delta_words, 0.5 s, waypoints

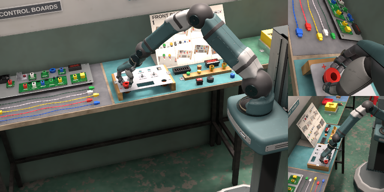R -154 1043 1662, 0 100 -1, -81 0 59, 31, tips 15 23 124, 21 69 125, 5 70 125. Base. Camera 1117, -4 56 83, 100 6 0

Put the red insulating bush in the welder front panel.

R down 7 tipaway 0 close 15t502515497i499491498m500495498 B500500500
